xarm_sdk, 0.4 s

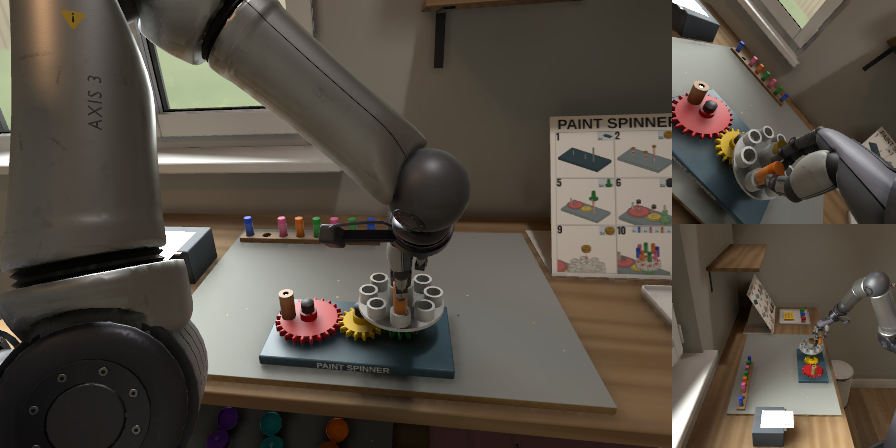R 245 -435 141, 8 2 -100, 89 -45 6, 12, tips 12 26 105, 20 51 106, 5 51 105, -8 35 50. Base. Camera -146 -245 435, 87 -25 -43, -30 -95 -6
arm.set_servo_cartesian([245.0, -435.5, 141.1, 176.6, -3.2, 63.6])
arm.set_gripper_position(129)
arm.move_thumb(12.0, 26.0, 104.7)
arm.move_index(19.7, 50.7, 105.9)
arm.move_middle(5.2, 51.1, 105.1)
arm.move_ring(-8.4, 35.0, 50.3)
base.move(0.0, 0.0, 0.0)

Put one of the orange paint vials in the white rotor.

arm.set_servo_cartesian([245.0, -435.5, 136.4, 176.7, -3.2, 63.6])
arm.set_gripper_position(0)
arm.move_thumb(13.1, 31.3, 103.5)
arm.move_index(19.2, 46.5, 104.2)
arm.move_middle(5.1, 49.9, 104.4)
arm.move_ring(-8.4, 35.0, 50.0)
